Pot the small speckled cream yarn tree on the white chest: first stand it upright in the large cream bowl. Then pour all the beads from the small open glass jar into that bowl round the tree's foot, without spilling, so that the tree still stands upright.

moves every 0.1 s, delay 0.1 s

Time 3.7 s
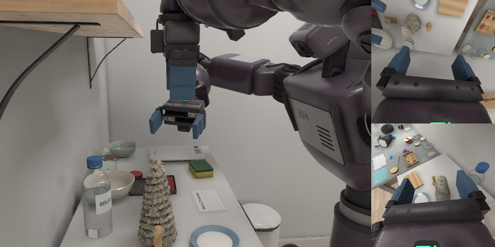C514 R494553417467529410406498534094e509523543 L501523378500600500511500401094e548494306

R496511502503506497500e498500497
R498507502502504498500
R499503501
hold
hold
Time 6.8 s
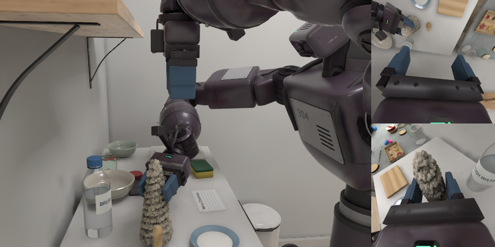C514 R484586404463535414408500540051e501549527 L501523378500600500511500401094e548494306

R500484501500500501494
R498473504500501501500
R494468508
R486468518500503500500
R478471527500506500500
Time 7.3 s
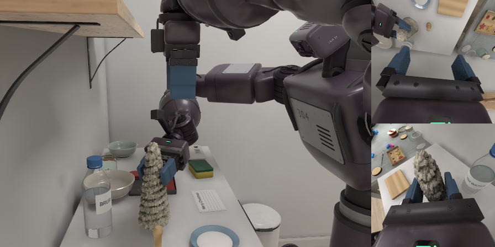C514 R483575406461534414409499541048e501540529 L501523378499600500511500401094e548494306

R473473533500507500500
R471474535500507500496
R470475536500507500509
R470477537500508500500
R469485538500508500500
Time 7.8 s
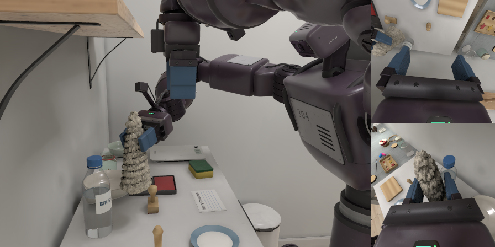C514 R469561424451534420415500552046e507525541 L501523378499600500511500401094e548494306

R468495538500508500500
R467505539500507500500
R467510540500507500497
R468514540500508500509
R470515538500508500500
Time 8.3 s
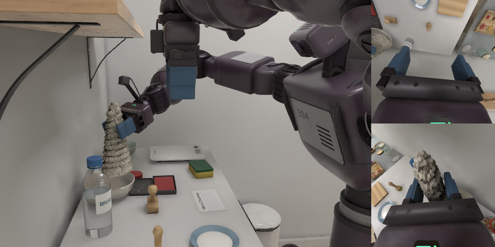C514 R452561444441534427422500563046e515521552 L501523378500600500511500401094e548494306

R475518530500506500500
R481520522500504500500
R490519512
R496515505
R500508501
